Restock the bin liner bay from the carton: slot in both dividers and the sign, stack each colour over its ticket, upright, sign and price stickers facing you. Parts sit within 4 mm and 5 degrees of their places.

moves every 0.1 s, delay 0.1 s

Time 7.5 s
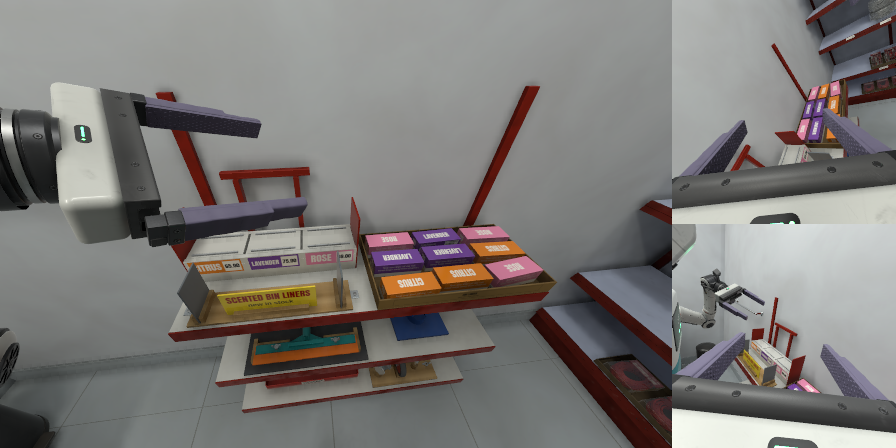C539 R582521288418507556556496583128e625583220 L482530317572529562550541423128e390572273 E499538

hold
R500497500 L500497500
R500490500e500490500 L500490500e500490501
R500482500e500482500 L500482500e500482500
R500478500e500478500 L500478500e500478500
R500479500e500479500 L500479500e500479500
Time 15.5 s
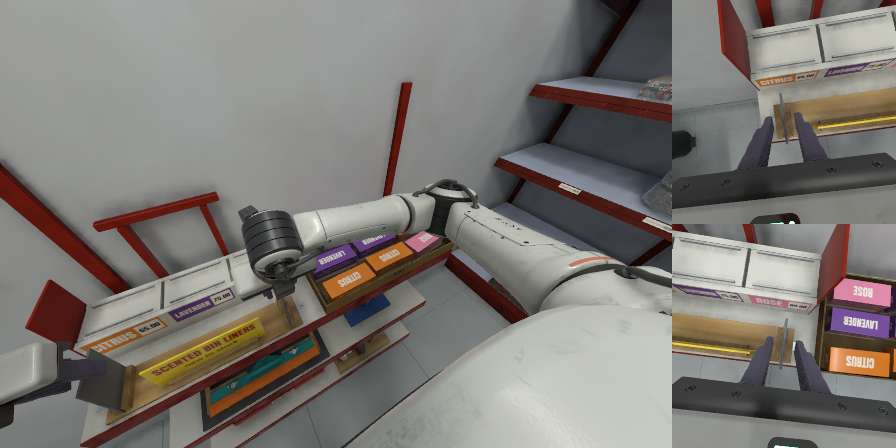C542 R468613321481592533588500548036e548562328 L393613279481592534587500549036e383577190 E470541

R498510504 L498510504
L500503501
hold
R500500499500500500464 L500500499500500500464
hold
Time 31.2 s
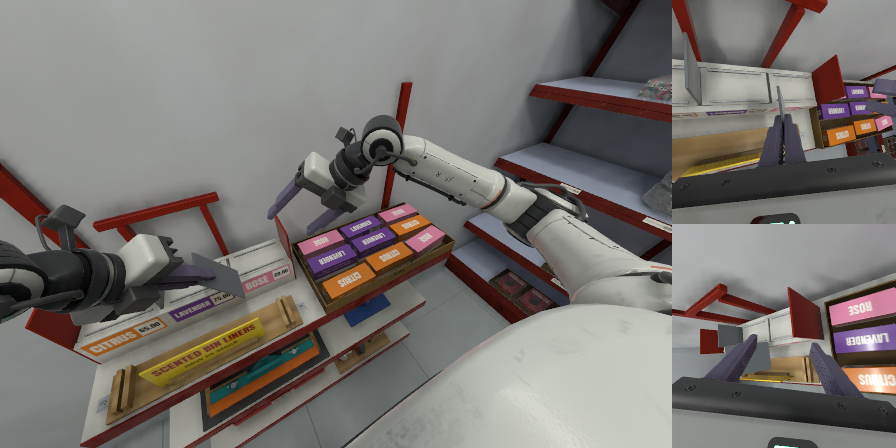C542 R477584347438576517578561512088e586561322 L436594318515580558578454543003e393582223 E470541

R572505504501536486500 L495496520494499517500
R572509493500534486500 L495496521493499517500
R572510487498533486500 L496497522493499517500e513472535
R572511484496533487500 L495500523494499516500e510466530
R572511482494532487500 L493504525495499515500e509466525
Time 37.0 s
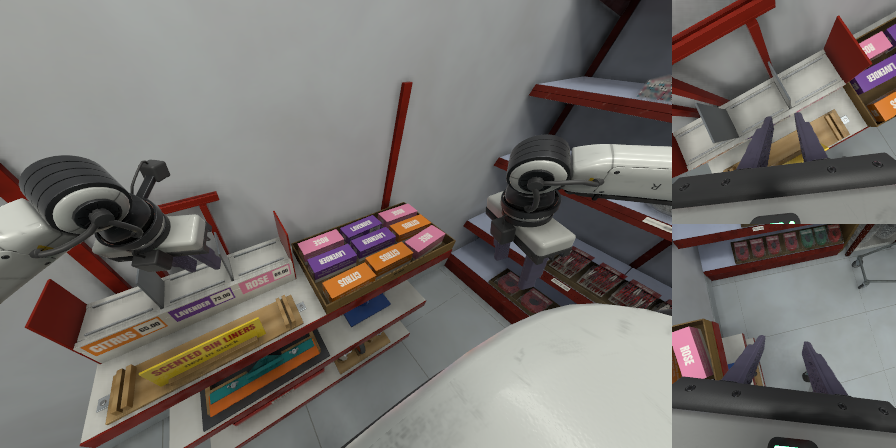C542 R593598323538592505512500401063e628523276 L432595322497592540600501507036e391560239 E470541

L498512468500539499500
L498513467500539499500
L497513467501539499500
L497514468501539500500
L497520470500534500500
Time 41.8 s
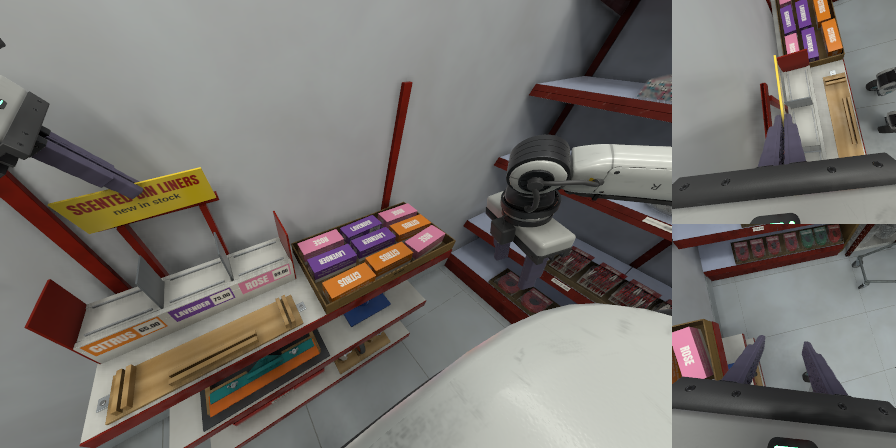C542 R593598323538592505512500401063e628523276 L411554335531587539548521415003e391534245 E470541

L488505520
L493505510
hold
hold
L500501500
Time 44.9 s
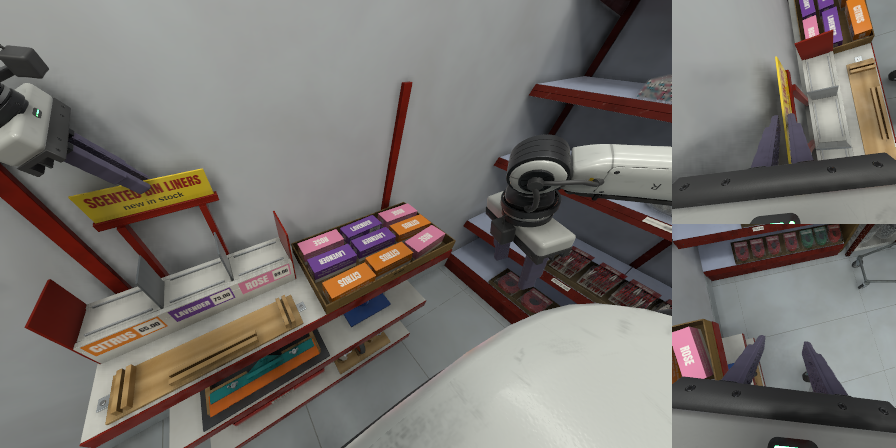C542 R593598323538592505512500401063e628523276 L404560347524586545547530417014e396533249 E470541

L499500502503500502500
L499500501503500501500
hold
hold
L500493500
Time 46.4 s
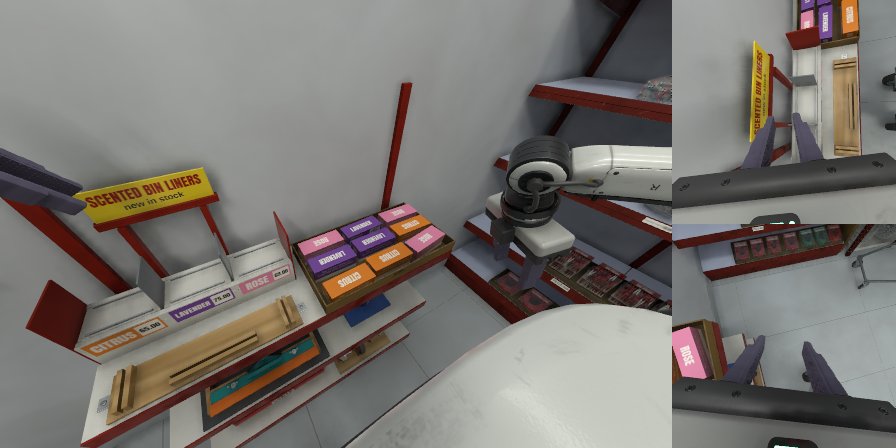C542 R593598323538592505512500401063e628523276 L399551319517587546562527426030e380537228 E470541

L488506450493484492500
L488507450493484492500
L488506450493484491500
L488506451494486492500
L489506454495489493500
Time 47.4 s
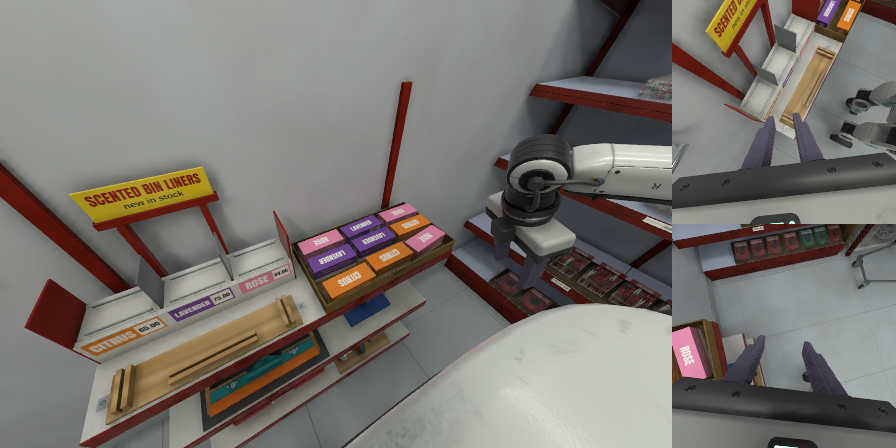C542 R593598323538592505512500401063e628523276 L388556275518590539590500457030e373541190 E470541

hold
B501500502
B503500512
B508500527
R499500501 L499501500 B513501543
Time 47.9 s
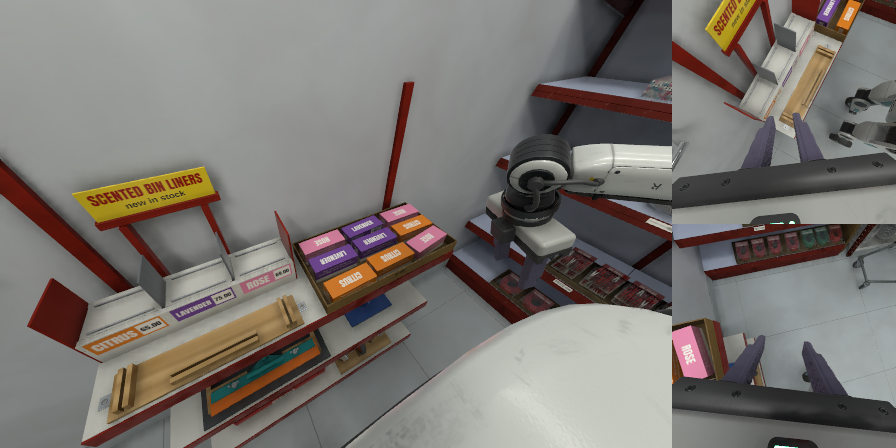C542 R593598323538592505512500401063e628523276 L388556275518591538590500457030e373541190 E470541

R498500502 B517501556
L499501499 B519501564
B520501567
B519501564
B517501557
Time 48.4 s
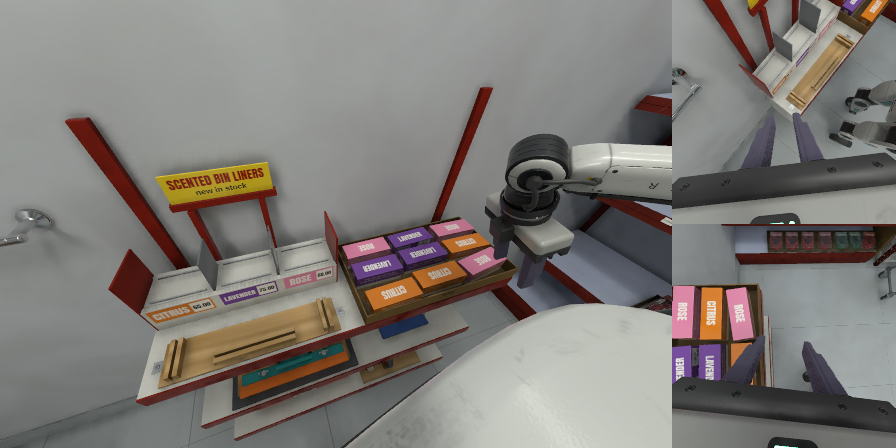C542 R593598323538592505512500401063e628523277 L388556275518591538590500457030e373541189 E470541

L500500500 B513501545
B508500530
R501500499 L501500500 B504500513
R502500498 L502499501
R501500499
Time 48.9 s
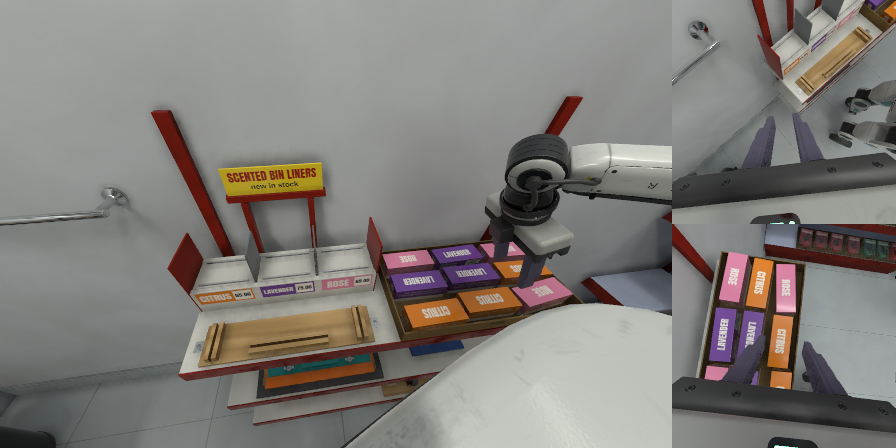C542 R593598323538592505512500401063e628523277 L388556275518590539590500457030e373541189 E470541

hold
hold
hold
R500507501
R500515501
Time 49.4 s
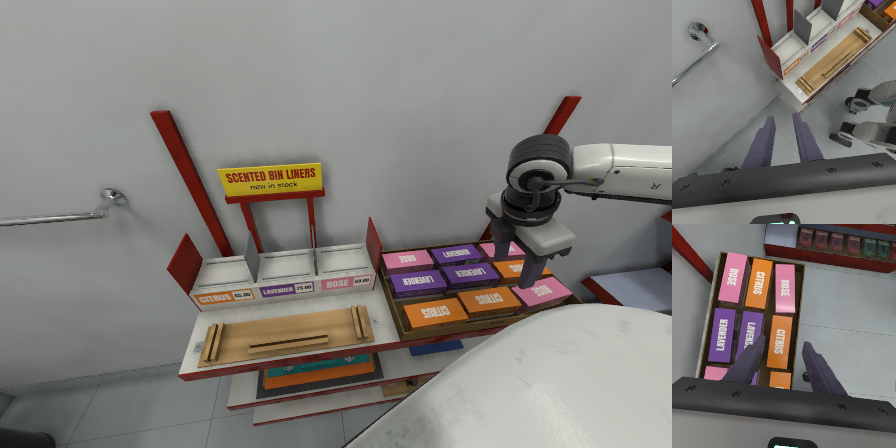C542 R593598323538592505512500401063e628523277 L388556275518591538590500457030e373541190 E470541

R499526502500499500500
R498536503
R498541504500499500500
R499540503
R500530501
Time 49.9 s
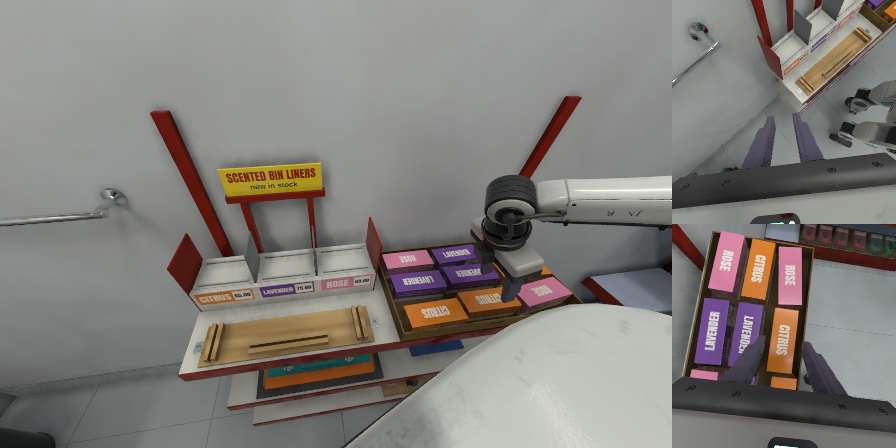C542 R593615324538592505513500401063e626526282 L388556275518591538590500457030e373541190 E470541

R500519500
R499509500
hold
hold
hold
R502506501
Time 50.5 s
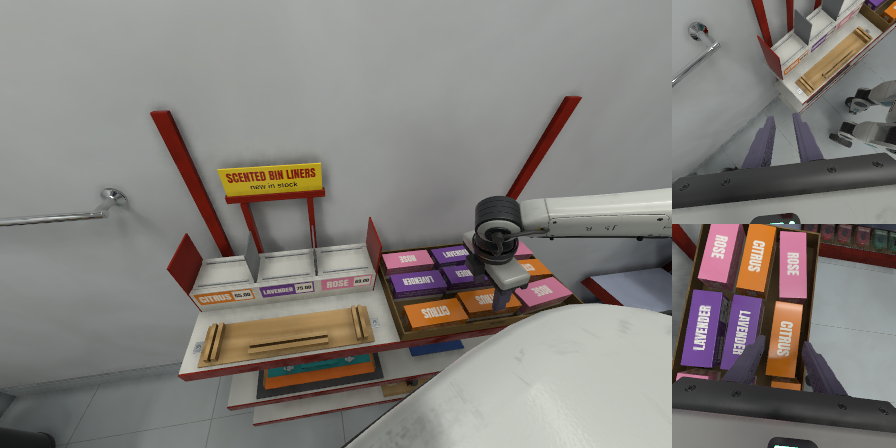C542 R592623324538592505514500401063e625528286 L388556275518591538590500457030e373541190 E470541

R504513501500499501500
R508523501
R512529501
R510524501
R506514501
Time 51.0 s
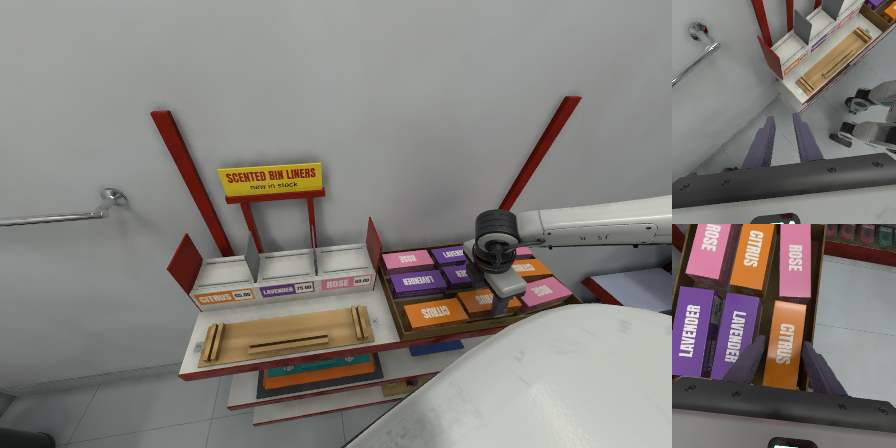C542 R596632325537593505514500401063e625530288 L388556275518591538590500457030e373541190 E470541

hold
hold
R500500500
R500500500501500500485
hold
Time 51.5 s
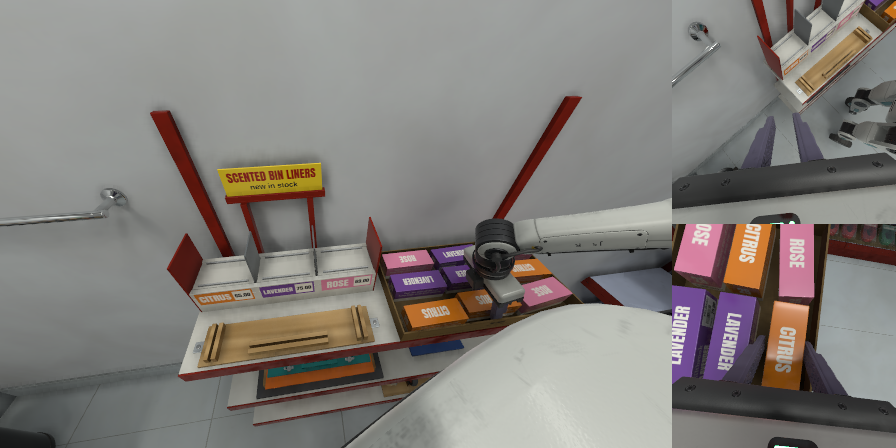C542 R597635325537593506514500401063e624530288 L388556275518591538590500457030e373541190 E470541

hold
hold
hold
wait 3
R501491500499500499500
R502480499
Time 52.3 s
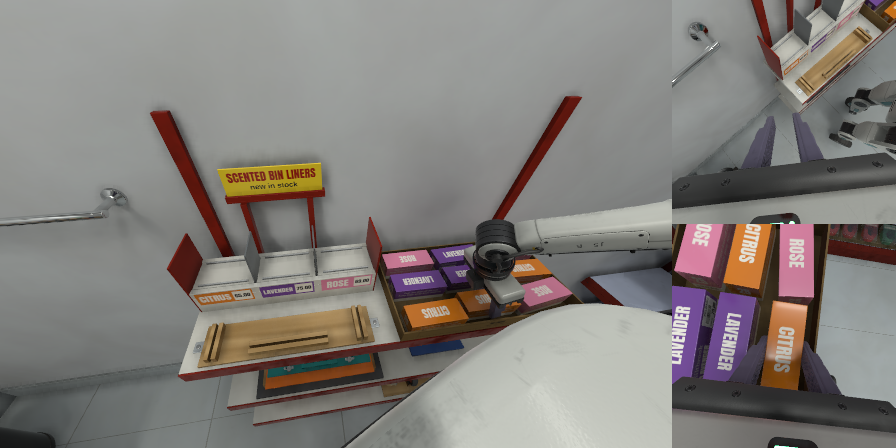C542 R597635325537593506514501401053e625530288 L388556275518591538590500457030e373541190 E470541

R500463499
R496449500500499500500
R485443502500491500500e505491482
R473446504499482500500
R461454505498471501500
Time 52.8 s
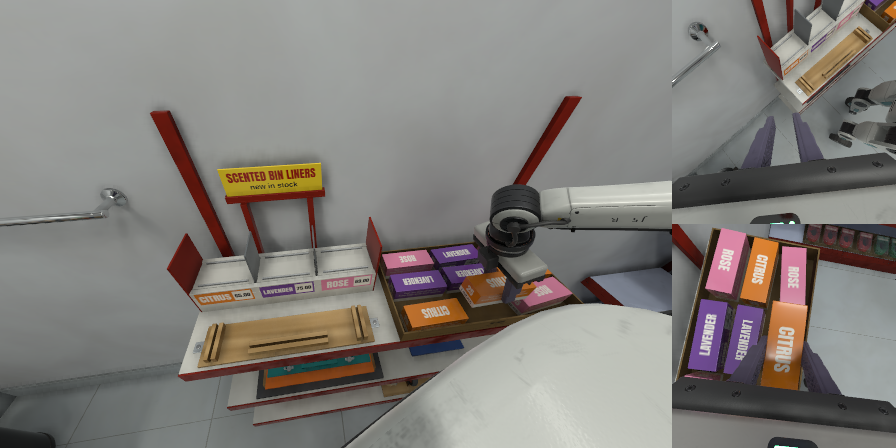C542 R595614325537593508520500402053e627523280 L388556275518591538590500457030e373541190 E470541

R453463506496463503500
R451470505495460505500
R451473505494459505500
R451476504493459504500
R451478504492459504500
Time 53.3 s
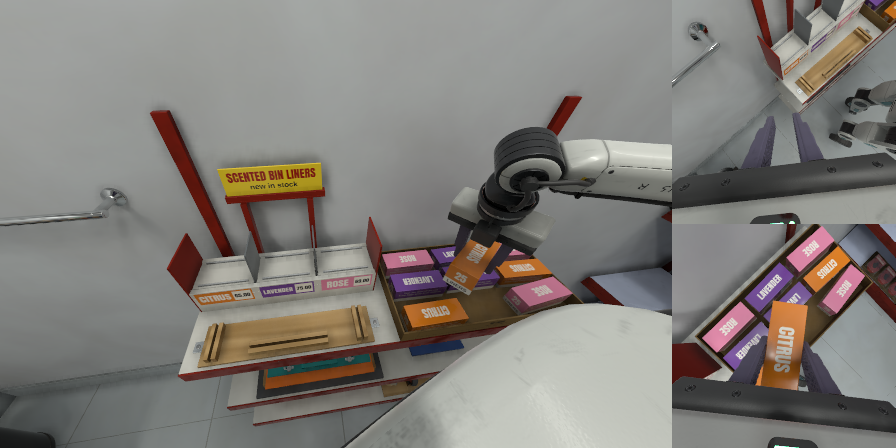C542 R571594328521595521576497435053e626528285 L388556275518591538590500457030e373541190 E470541

R450482503493459502500
R449486503495459500500
R448491504497459499500e463529547
R447494505499459499500e460519541
R446497505502459500500e465509532
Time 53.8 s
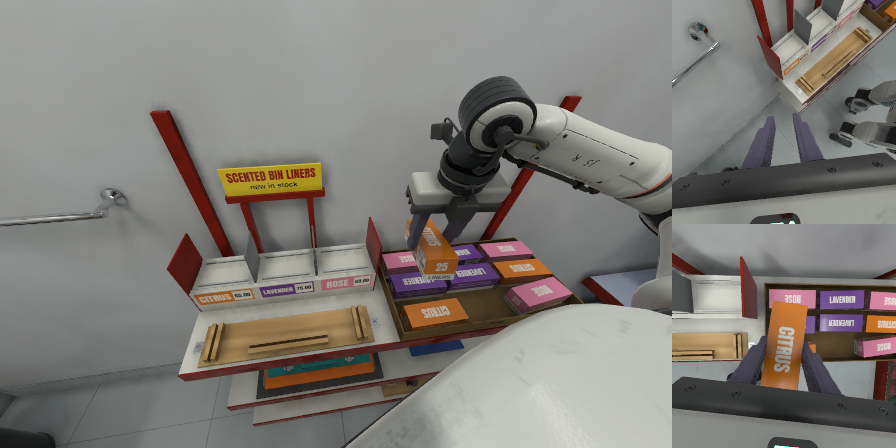C542 R543585329503598519600495508053e612543307 L388556275518591538590500457030e373541190 E470541

R445500505504459502500e469503524
R444500505506459503500e474502519
R444500505506459505500e476506515
R444500504506460506500
R444500503505460507500
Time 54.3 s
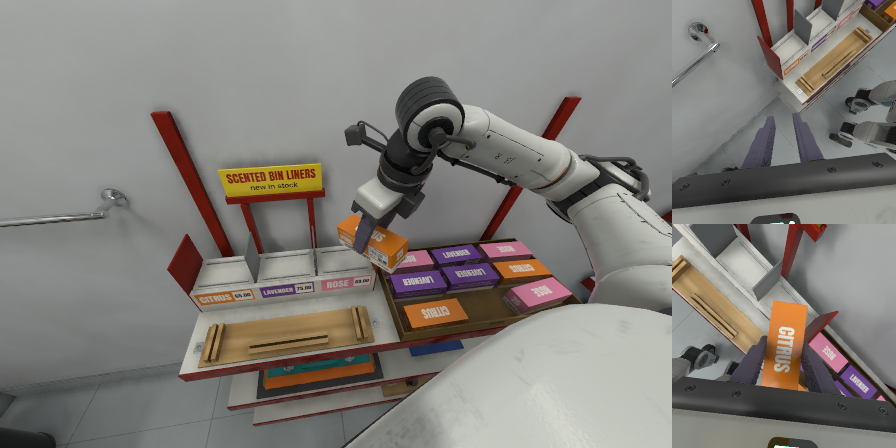C542 R514584332484596522566494575053e594547321 L388556275518591538590500457030e373541190 E470541

R442500503504460507500
R441500502502461506500
R438500503501466505500
R436501504501474503500
R435501504501485502500
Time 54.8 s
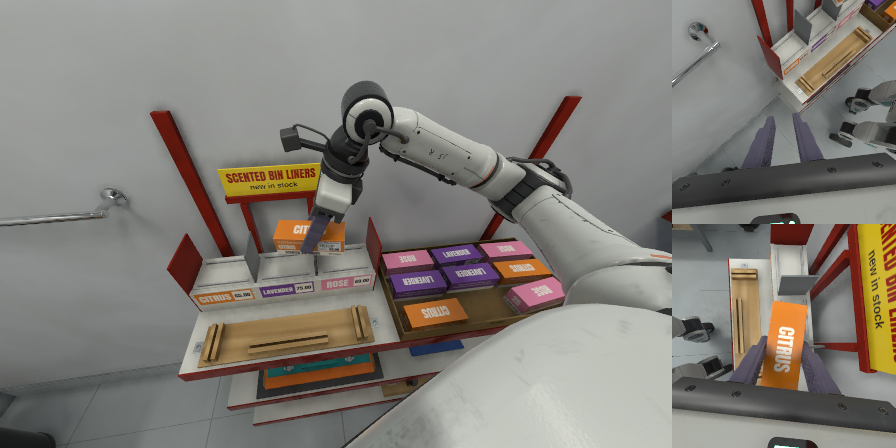C542 R482584333463593507500493600053e575553328 L388556275518591538590500457030e373541190 E470541

R435500505501494501500
R436501506
R437501506
R441502505
R447502504
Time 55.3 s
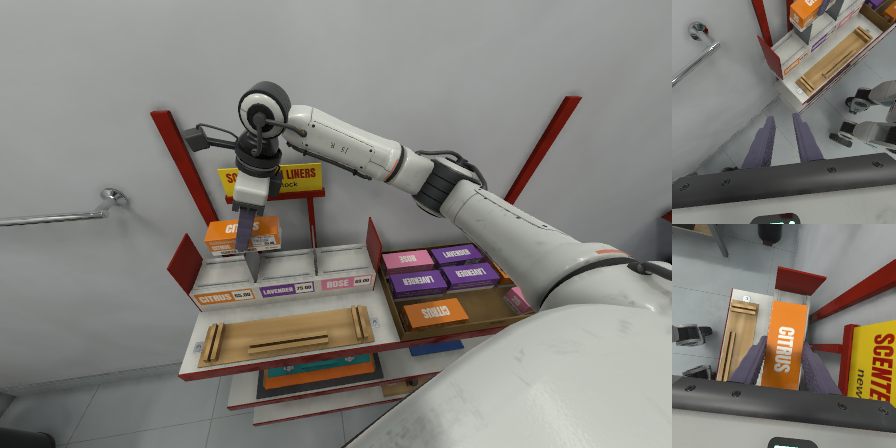C542 R447585335462592502485492599053e542551330 L388556275518591538590500457030e373541190 E470541

R461502503
R475502502
R488501502
hold
hold
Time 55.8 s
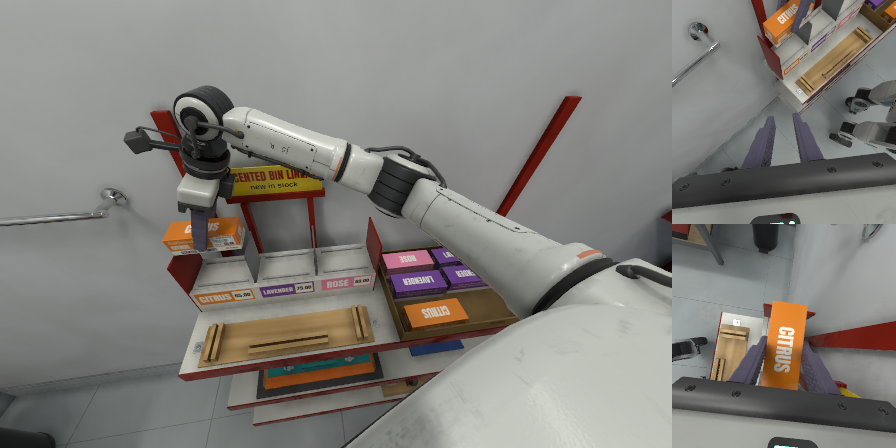C542 R428586336461592503486491599053e525547326 L388556275518591538590500457030e373541190 E470541

hold
hold
hold
R500507501
R500516501
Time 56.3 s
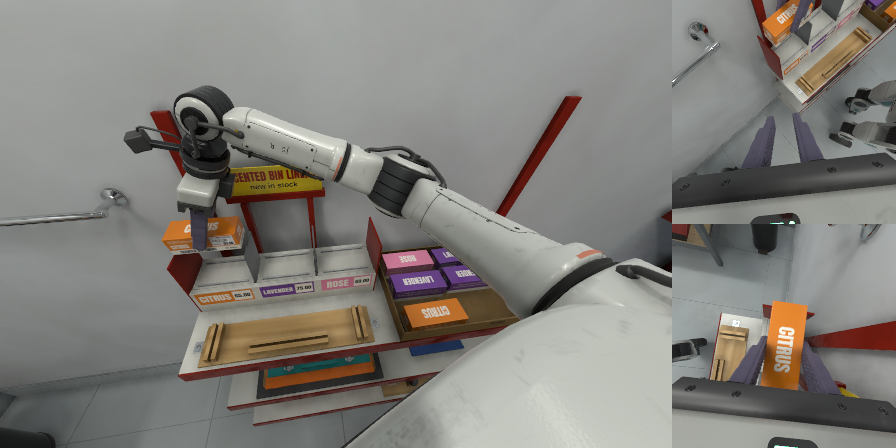C542 R428586336461592503486491599053e525547326 L388556275518591538590500457030e373541190 E470541

R500528501500500501500
R499537501
R499542502499500501500
R499541502
R500533502
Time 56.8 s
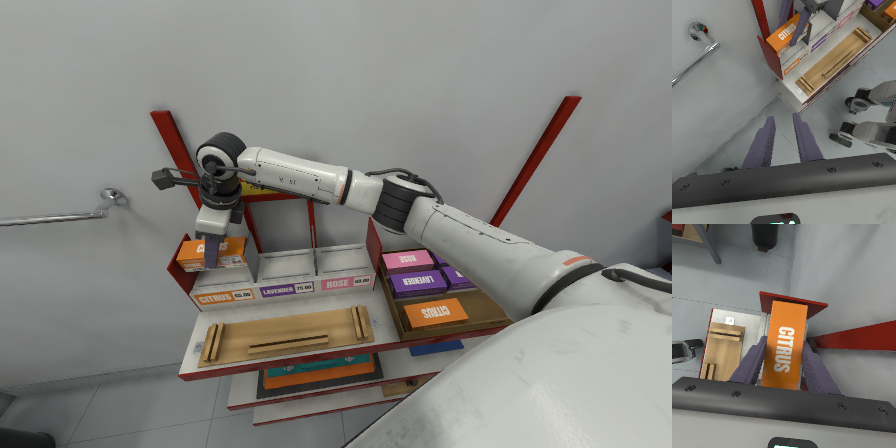C542 R428604337460592502486492599053e527556325 L388556275518591538590500457030e373541190 E470541

R500524501
R500516502
R499511501500500500523
R499505500
hold
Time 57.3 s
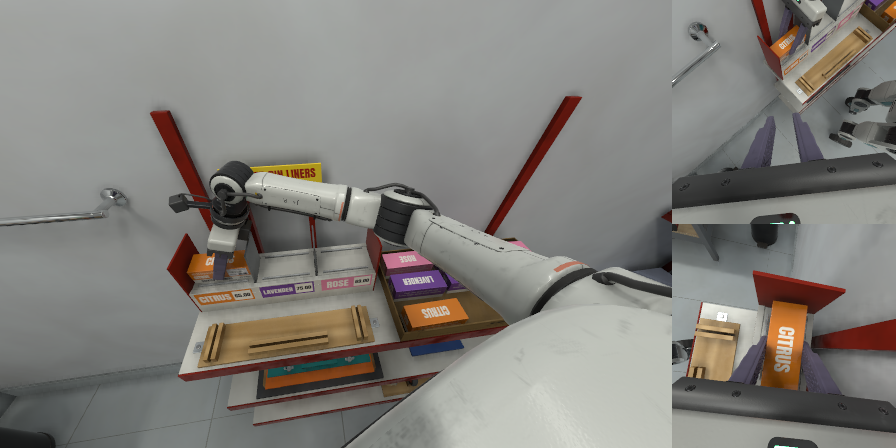C542 R427614338460592502486492599053e528562324 L388556275518591538590500457030e373541190 E470541

hold
hold
hold
hold
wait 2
R500500501
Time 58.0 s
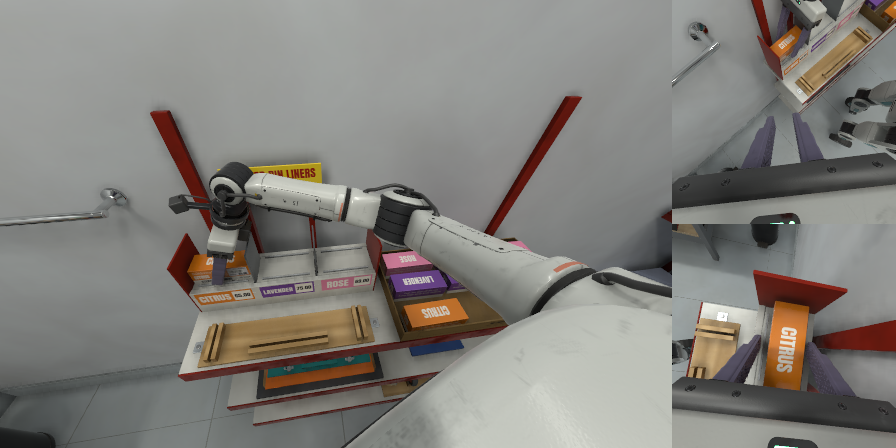C542 R427615338460592502486492599076e528562324 L388556275518591538590500457030e373541190 E470541

hold
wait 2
R500490499
R500479499
R501466499
R503459498
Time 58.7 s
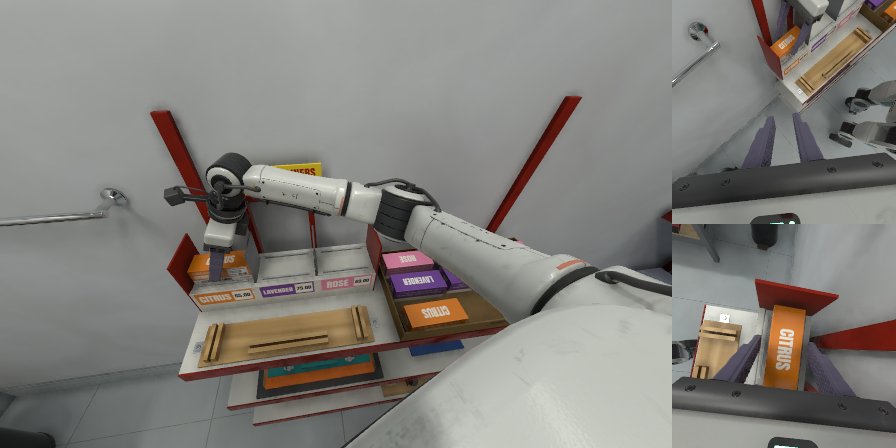C542 R427609337460592502486492599076e528560324 L388556275518591538590500457030e373541190 E470541

R514456496500503500500
R528460495500507500485
R546473498499513500500
R560486502499519500500e551505510
R567496505499526500500
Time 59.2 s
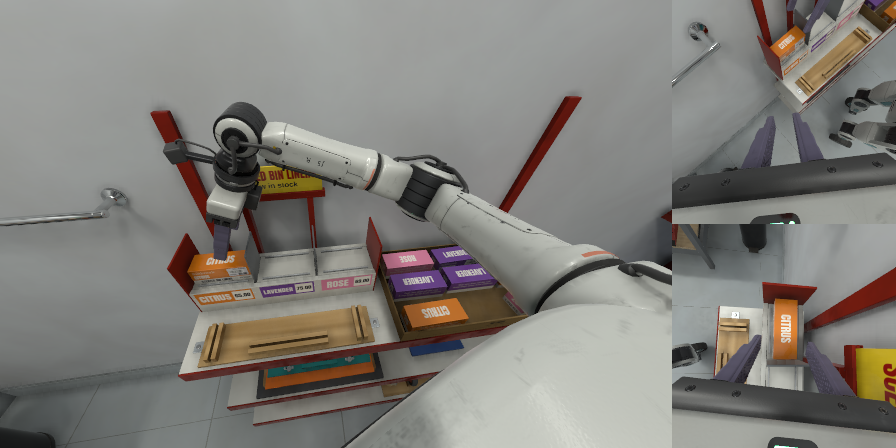C542 R442589336460591508501492600065e538552329 L388556275518590538590500457030e373541190 E470541

R569501507498532500500
R570502508498535500500
R571502508499537500500
R571502508499538500500
R572502508498538500500
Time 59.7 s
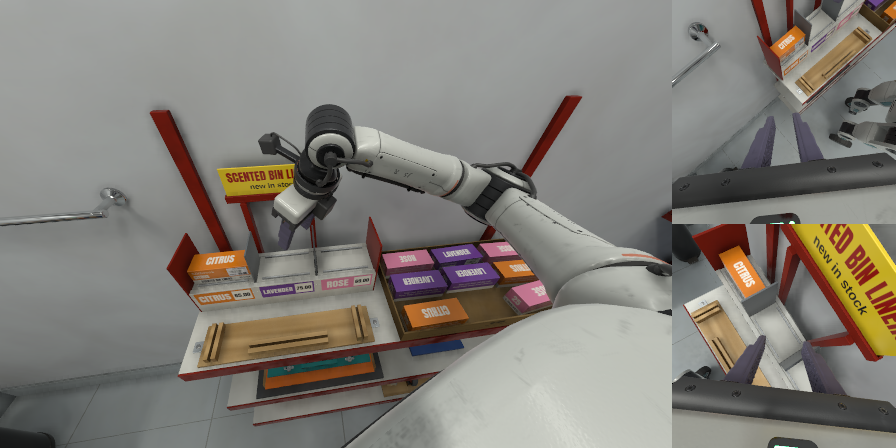C542 R480588340469591529559494581061e567555330 L388556275518590538590500457030e373541190 E470541

R572502507498538500500
R573502506499538500500
R573502506500538500500
R573503506499538500500
R573505505499538500500
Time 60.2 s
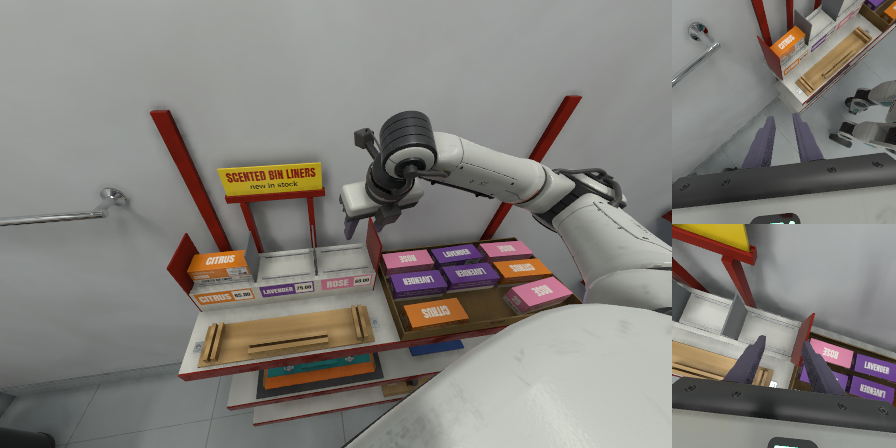C542 R519589344493591541597497524061e592552321 L388556275518590538590500457030e373541190 E470541

R573507504500539500500
R571511503500538500500
R570514503500538500500
R569517503500538500500
R568519502500537500500
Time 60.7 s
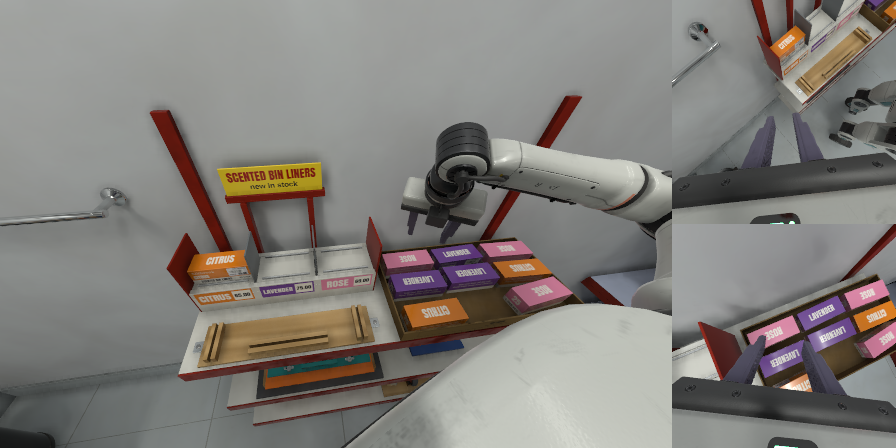C542 R557595346521591536588498453061e614544305 L388556275518590538590500457030e373541190 E470541

R568520501501537499500
R567520501501537499500
R566520501501535500500
R566520501501532500500
R565519502501526500500e506488484
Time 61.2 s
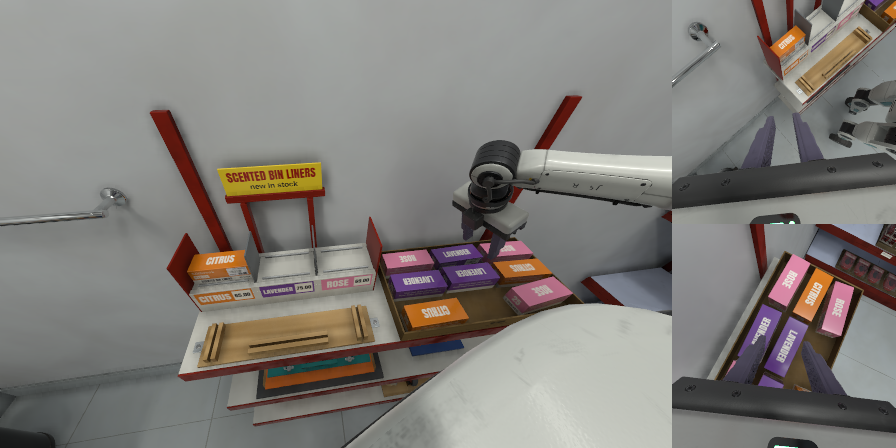C542 R594606347539591515539499408061e624532290 L388556275518590538590500457030e373541190 E470541

R563520503501520499500e506491485
R560522503501513499500
R553524503500507499500
R534523502500503500500
R514521501
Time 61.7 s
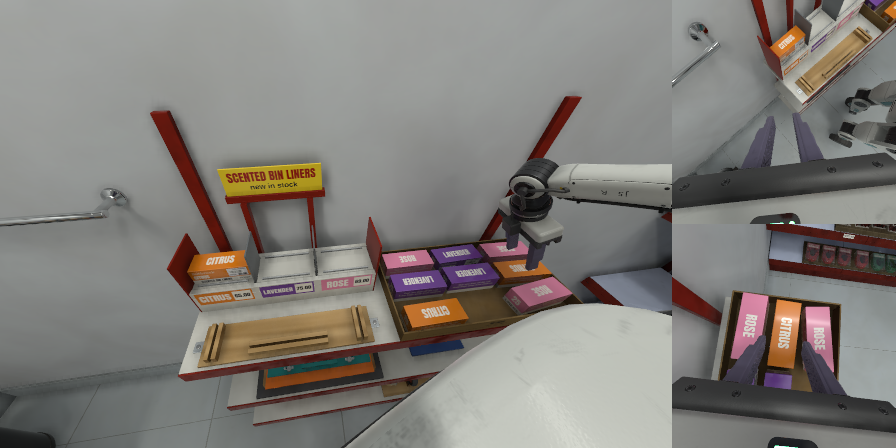C542 R626618349542591504510499401061e626527284 L388556275518591538590500457030e373541190 E470541

R502513500
hold
hold
R499500501
R500501501
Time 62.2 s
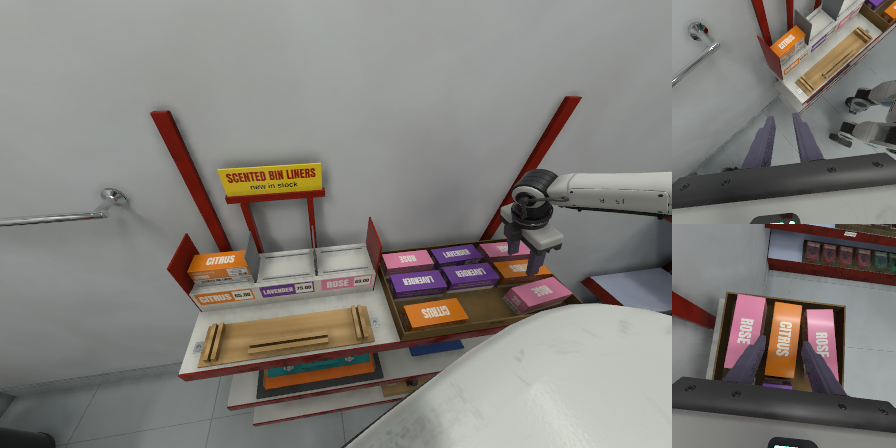C542 R628623349542591504510499401061e626527284 L388556275518591538590500457030e373541190 E470541

R500506501501499500500
R502513500
R508523500501500500500
R513530501
R511524502
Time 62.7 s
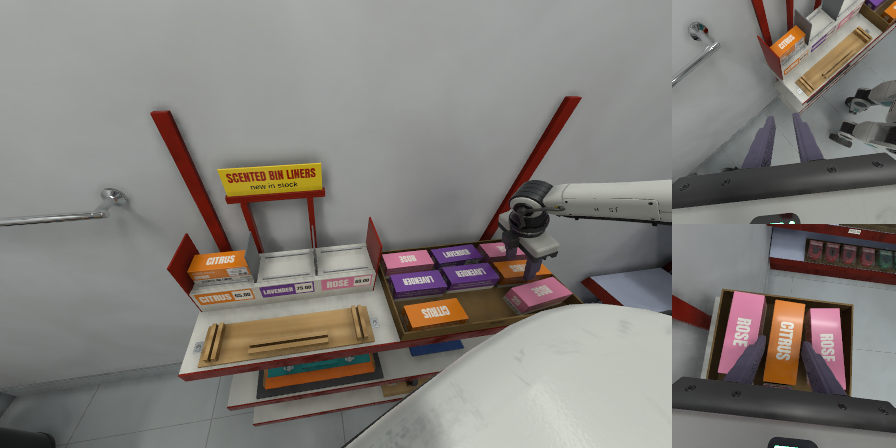C542 R630630349542591505511501401061e625529286 L388556275518591538590500457030e373541190 E470541

R506514501
R503505500
hold
hold
R500500500500500500487
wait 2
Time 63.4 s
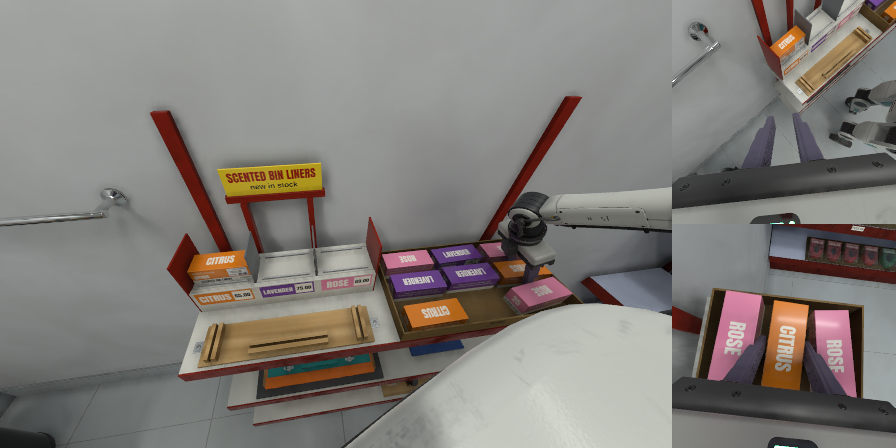C542 R632636349542591505511501401061e625531288 L388556275518591538590500457030e373541190 E470541

hold
hold
hold
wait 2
R501490499499500500500
R502478498
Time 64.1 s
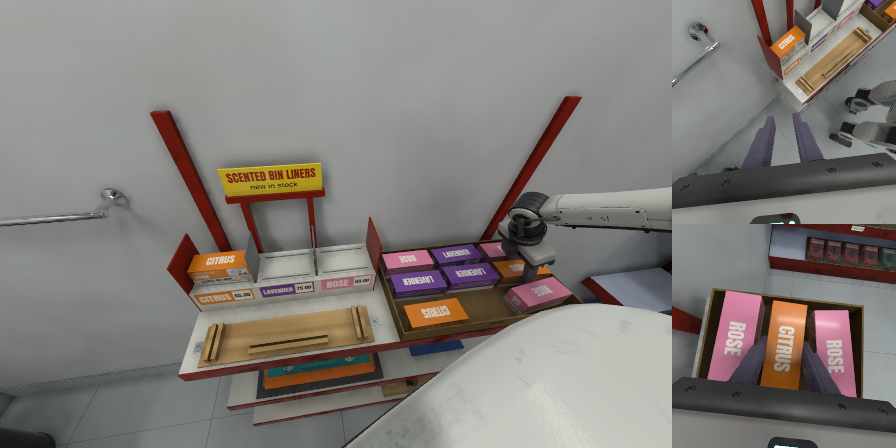C542 R633635349542591505511501401053e625531288 L388556275518591538590500457030e373541190 E470541

R500460498
R494446499500499500500e506485479
R479444499499494500500
R463451499499488500500
R449463499499482499500
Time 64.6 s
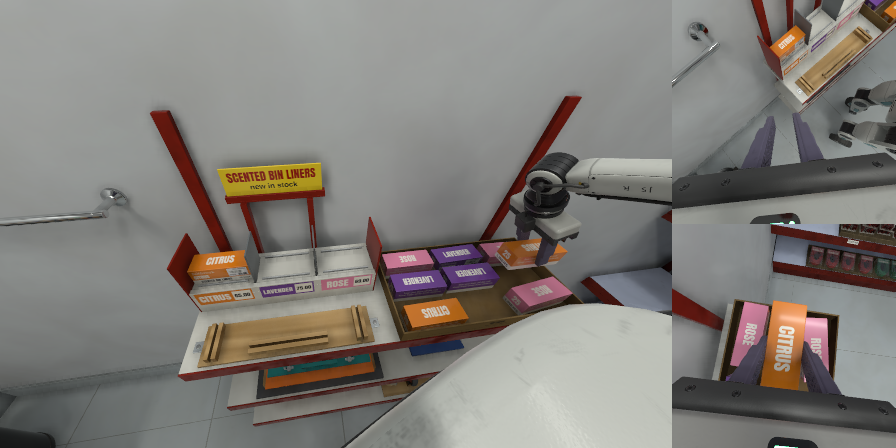C542 R626611349541591507517500402053e627524280 L388556275518591538590500457030e373541190 E470541

R440473499499477499500
R436479499499470500500
R435480500499466500500
R433480499499464500500
R432481499499463500500
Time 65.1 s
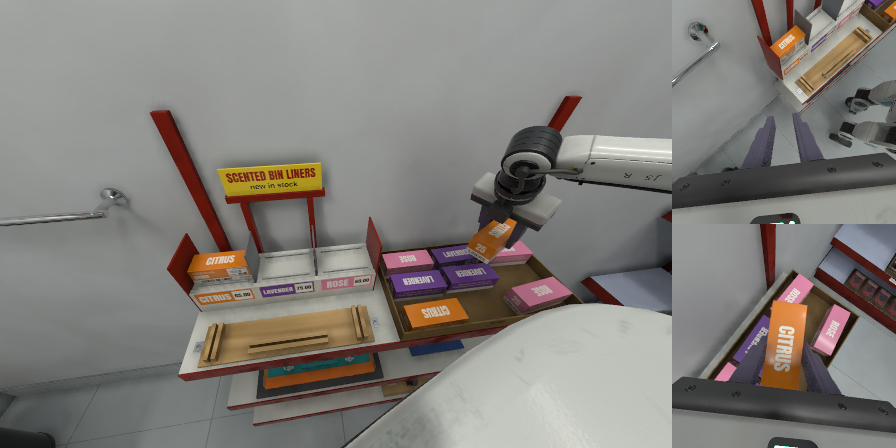C542 R594596348534590527564499423053e627524280 L388556275518591538590500457030e373541190 E470541

R432481499499463500500
R432481499499464500500
R431483498499464500500
R430486498499463500500
R429489497500463500500e471531542
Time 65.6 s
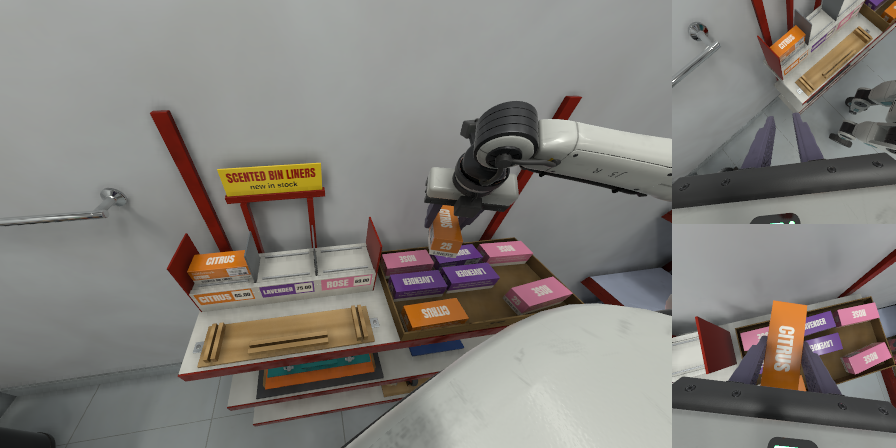C542 R557586347511591541598497482053e622534294 L388556275518591538590500457030e373541190 E470541

R429493497500463500500e466528540
R429497496500463499500e462524538
R429500495500464500500
R429501495500464500500
R430501494500463500500
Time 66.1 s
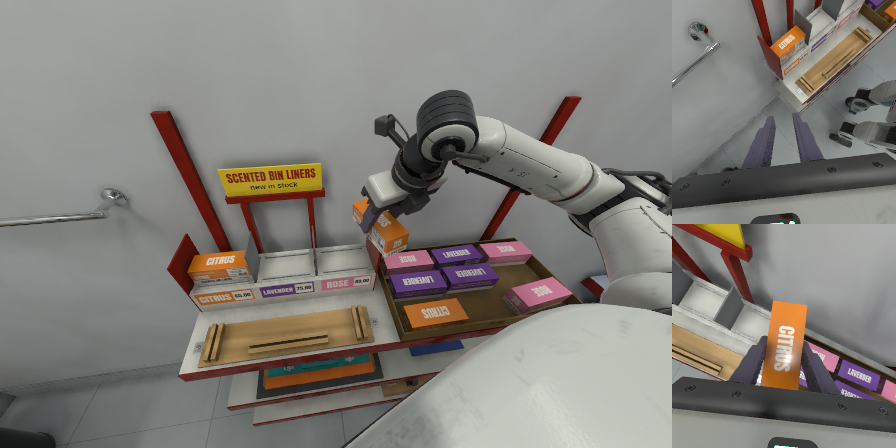C542 R518584344483591538587495549053e602550315 L388556275518591538590500457030e373541190 E470541

R430501493501463500500
R430500493501464501500
R430500493501464501500
R431500493501464501500
R432500493501466501500
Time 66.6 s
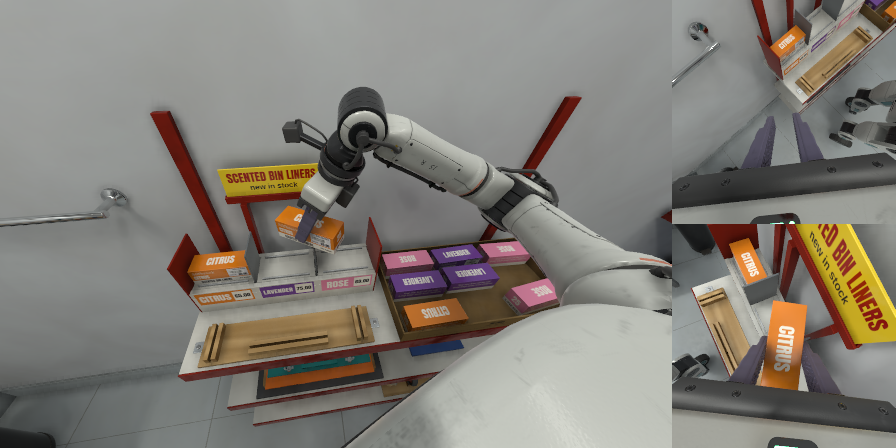C542 R480584340463591520535494593053e575557327 L388556275518591538590500457030e373541190 E470541

R433501493501470501500
R433501494501476501500
R434501495500482501500
R438501497500489501500
R445502499501495501500
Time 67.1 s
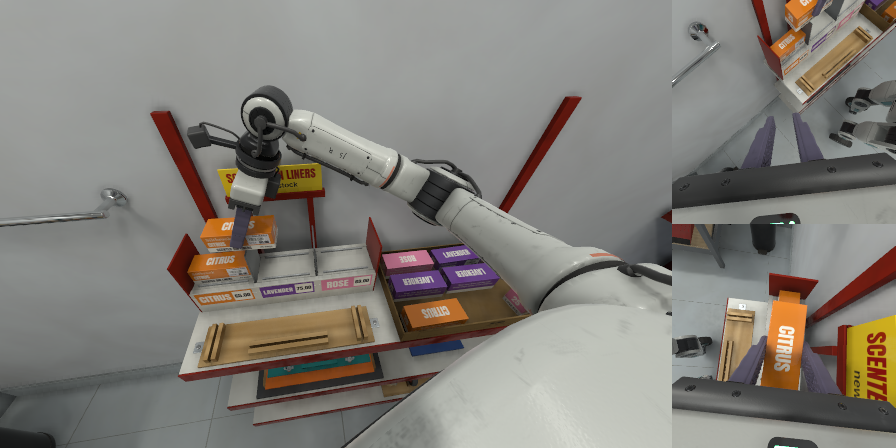C542 R444585336458591500489494599053e544555330 L388556275518591538590500457030e373541190 E470541

R459502500501498501500
R474502501
R488501503
hold
hold
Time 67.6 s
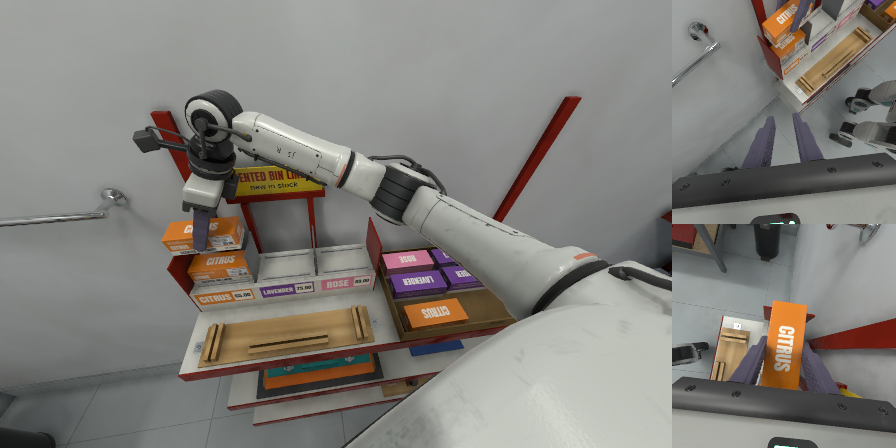C542 R428586336457591500485493599053e526551326 L388556275518591538590500457030e373541190 E470541

hold
R500506501
R500514501
R500524502499501501500
R499530502
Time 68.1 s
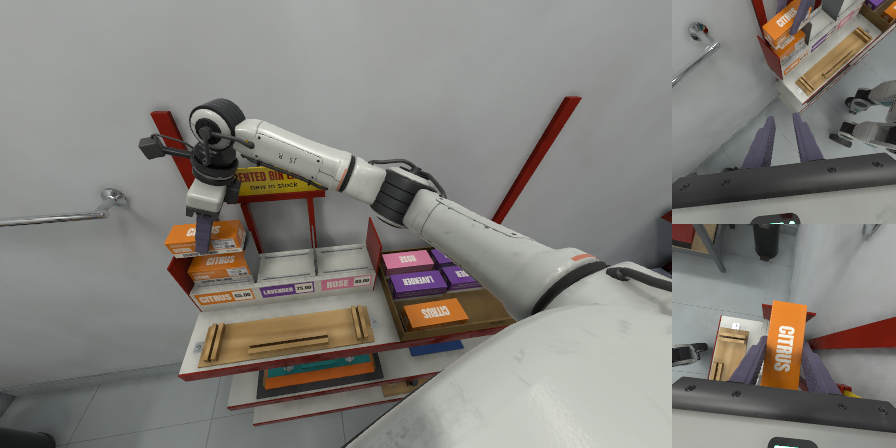C542 R428590337457590500486493599053e527553326 L388556275518591538590500457030e373541190 E470541

R499527502
R499520502
R500513502
R500510501500500500523
R500505501
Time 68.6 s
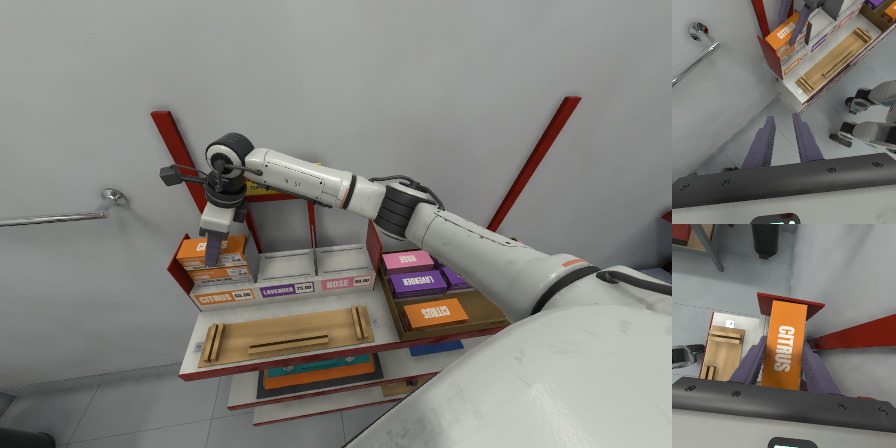C542 R427602338456590500487494599053e528559325 L388556275518591538590500457030e373541190 E470541

hold
hold
hold
hold
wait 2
R500491499
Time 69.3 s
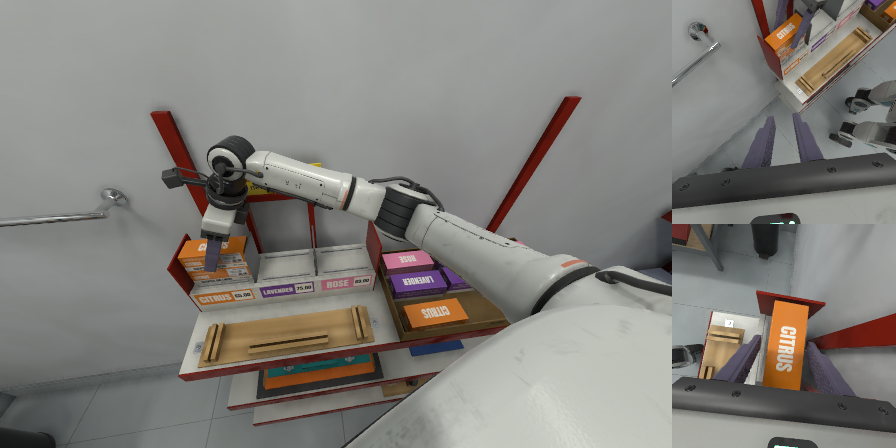C542 R427602338456590500486494599076e529560325 L388556275518591538590500457030e373541190 E470541

R500481498
R504470494
R511465489500501500489
R527469483500507499500
R544479478499515498500e530501509
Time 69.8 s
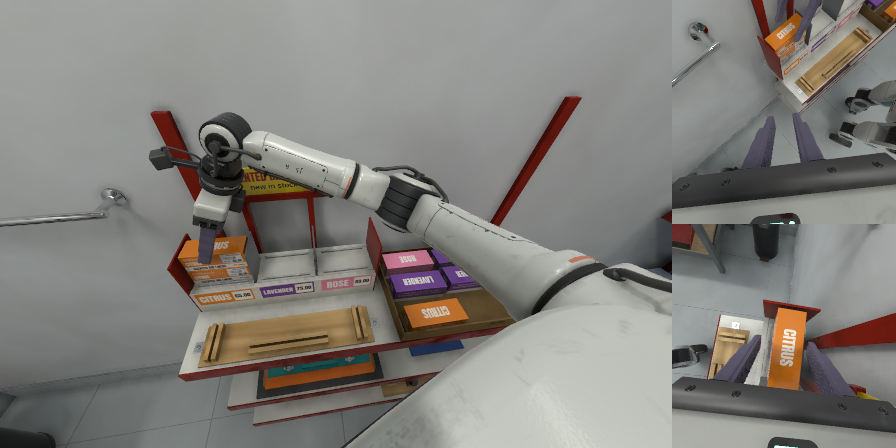C542 R429591335456590500487493599076e530555326 L388556275518591538590500457030e373541190 E470541

R556490483499525495500e532505507
R561497491498533493500e528502505
R560501495496537491500e525488506
R558502496494539490500e526470508
R557502495492540490500e527461507
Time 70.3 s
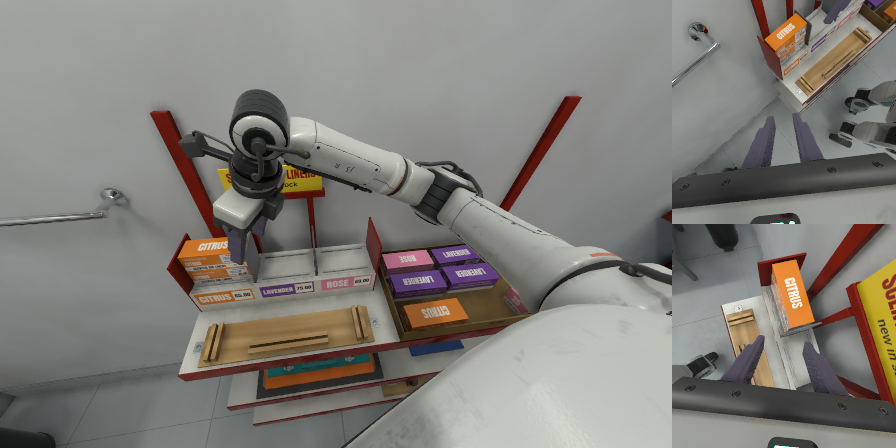C542 R458585328468593517535495594065e546553330 L388556275518590538590500457030e373541190 E470541

R558502494491540490500e527459504
R558502493490540492500e531461500 Le500500501
R557501493490541494500e535471497
R556501492491541496500e540479494
R556501492492541498500e545490491
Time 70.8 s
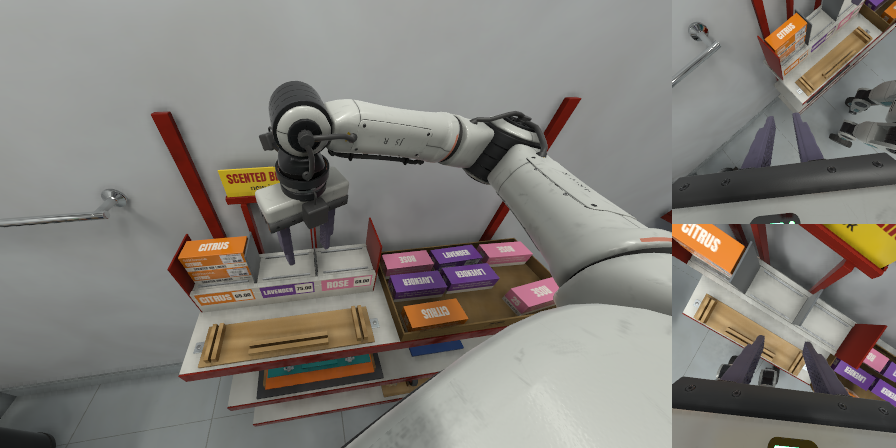C542 R489586325496599515589497546065e563535332 L388556275518591538590500457030e373542190 E470541

R556501493495542499500e548498488
R556502493497542500500e549501483
R556501493500541500500
R556501494502541499500
R554505495503542498500
